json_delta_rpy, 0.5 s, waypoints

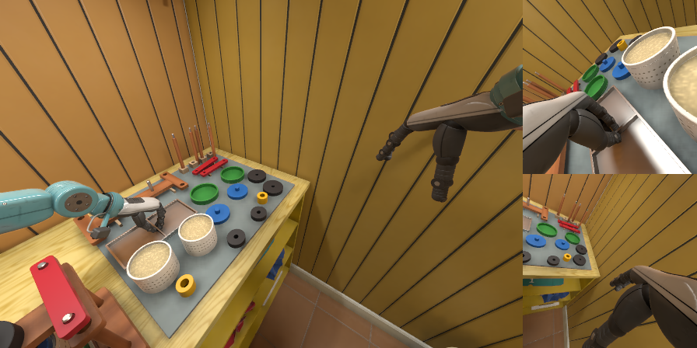R 399 -301 303, 0 0 -100, 100 0 0, 96, tips 15 -12 123, 21 106 124, 4 106 125. L 574 264 27, 0 1 -100, -74 67 0, 1, tips 15 -38 125, 21 -54 126, 4 -54 125. Base. Head -8 36. Camera 188 -12 478, 80 -11 -59, -14 -99 0

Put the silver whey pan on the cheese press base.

{"right": {"position": {"x": 0.4, "y": -0.1, "z": -0.4}, "rotation": {"roll": 0.0, "pitch": 0.0, "yaw": 0.5}}, "left": {"position": {"x": 0.1, "y": 1.0, "z": 14.7}, "rotation": {"roll": -0.5, "pitch": 0.1, "yaw": 0.1}, "grip": 0.00, "thumb": {"thumb_x": 2.1, "thumb_y": -16.1, "thumb_z": -6.5}, "index": {"index_x": -1.2, "index_y": 12.6, "index_z": -5.0}, "middle": {"middle_x": -0.2, "middle_y": 6.8, "middle_z": -3.2}}, "base": {"forward": 0.0, "left": -0.2, "turn_left": 0.0}}
